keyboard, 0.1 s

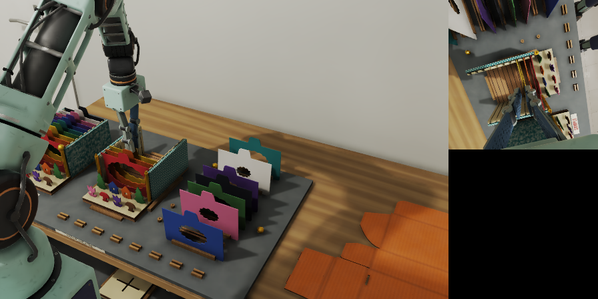R -248 664 1007, 0 100 0, -47 0 -88, 12. Base. Camera 1620, 0 56 83, 100 0 0

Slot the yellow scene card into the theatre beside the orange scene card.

> d2 r11 s2
